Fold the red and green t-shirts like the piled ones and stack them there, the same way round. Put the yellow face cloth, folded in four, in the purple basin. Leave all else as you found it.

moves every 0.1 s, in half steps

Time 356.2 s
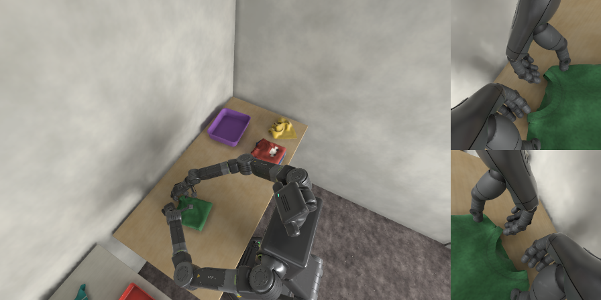C553 R440834411500600500402500478043t515518624i521575625m504576625r487576622l472578609e538769430 L432834386500600501553500415042t515482625i521425626m504425625r487424622l473423609e469767293

R504496500t500499500i500502500m500502500r500502500l500502500 L500496498500502500500
R504482502500506500500 L500482496498512500500e490484498
R502468502502510500500 L502468494498524500500e486476492
R502468502502512500500 L504468492500530500500e490480490
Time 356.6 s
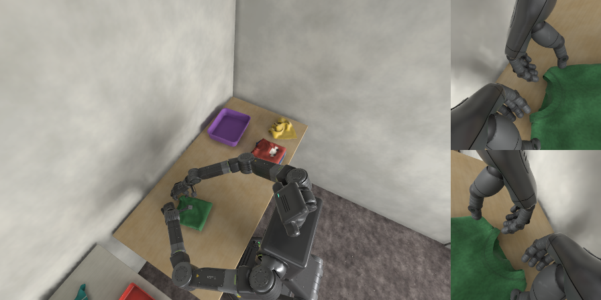C553 R440831412500600500402500481045t515517624i521577625m504577625r487577622l472580609e539768432 L432831385500600500545500411042t515482625i521425626m504425625r487424622l473423609e468765292

R502476500500514502500 L506476492500530500500
R504486498500516500500 L506486490500530500500
R506492498500516500500e500494504 L508492490500532500500
R506494496500516500500 L510496490500530500500
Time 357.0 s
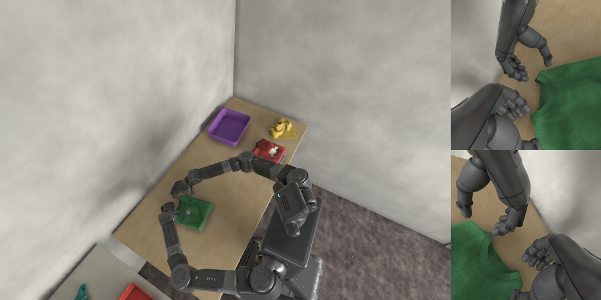C553 R440828412500600500400500493046t515517624i521577625m504577625r487577622l472580609e540766433 L433828384500600500523500403042t515482625i521425626m504425625r487424622l473423609e467763290

R506496498500516500500 L512496490500530500500
R508498496500516500500 L514496488500532500500
R506496496500516500500 L514496488500532500500
R506496496500516500500 L512496490500530500500
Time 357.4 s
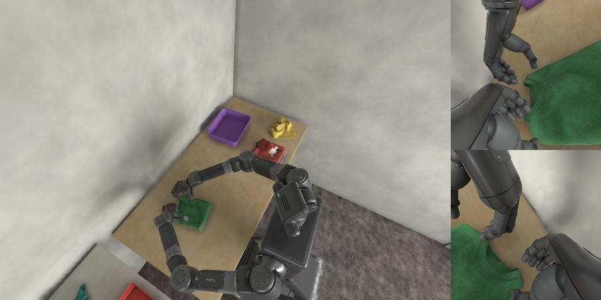C553 R442827411500600500400500505046t515517624i521577625m504577625r487577622l472580609e541767434 L435827381500600500501500400042t515482625i521425626m504425625r487424622l473423609e467764290

R506496496500516500500 L512498492500530500500
R506502496500518498500 L514502492500532500500
R506506496500520498500 L514506492500532500500
R506514494500520498500 L514512494500530500500
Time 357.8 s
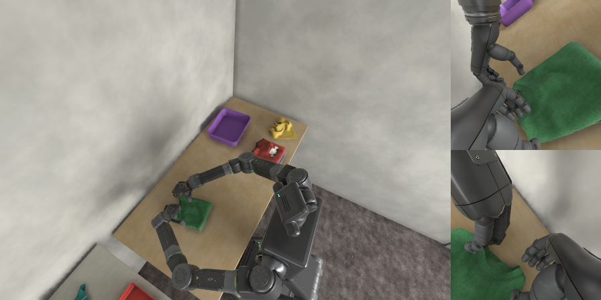C553 R442828411501600500402501518046t515517624i521577625m504577625r487577622l472580609e540768432 L437828380500600500478500403042t515482625i521425626m504425625r487424622l473423609e468765292

R506516494500518496500 L512516496500528500500
R504510496500512498500 L508510496500518500500
R502502498500504500500 L504502498
R502498498
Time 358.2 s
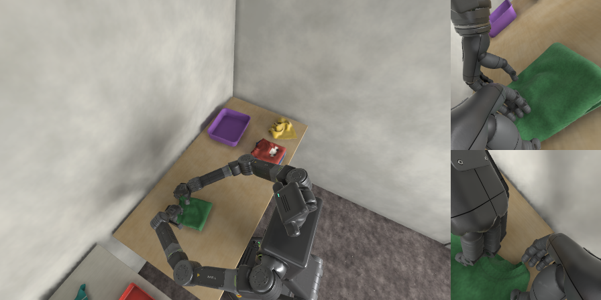C553 R443831410502600499404502527046t515517624i521577625m504577625r487577622l472580609e540770430 L439831379500600500464500407042t515482625i521425626m504425625r487424622l473423609e469766295

hold
R502498500 L502500500
R502510500 L502510500
R500522500 L504520500
R500526498 L504526502
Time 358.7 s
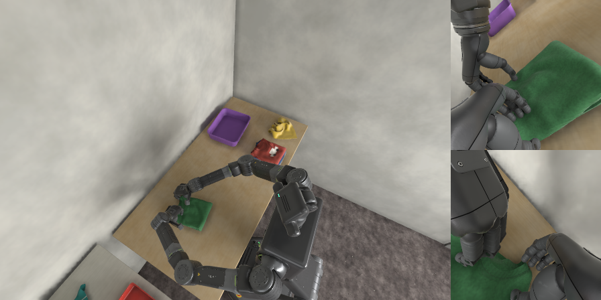C553 R443833410502600499404502527046t515517624i521577625m504577625r487577622l472580609e539771429 L439833379500600500465500406042t515482625i521425626m504425625r487424622l473423609e470767296

R500526500 L504528502498498500500
R500526500 L504528500
R500526500 L504526500
R502518500 L504518498i500499500
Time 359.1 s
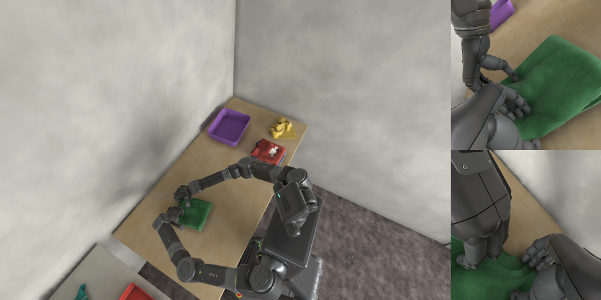C553 R442838410502600499404502527047t515516624i521577625m504577625r487577622l472580609e539773427 L439838380500600500466500406040t515482625i521427625m504426624r487424622l473423609e472769299

R502516500 L502512496
R502512502 L500510496i500497501m501497502
Rt501501501 Li500497501
R504510502 L502508496i501496501
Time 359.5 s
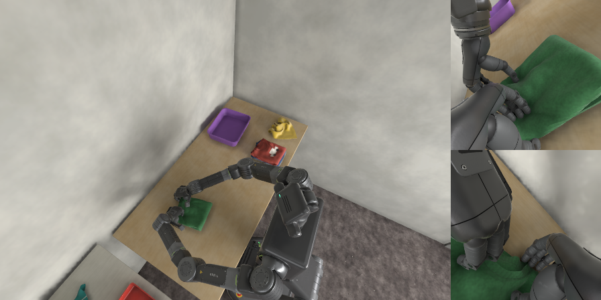C553 R442838410503600499404503527047t514515624i521577625m504577625r487577622l472580609e538773427 L439838380500600501466501406040t515482625i521427625m504426625r487424622l473423609e472769299

R504508502
R504508502 L502508498m500497501
R504508502t502502500 Li500496500m500497501
L504506498
Lm500496501
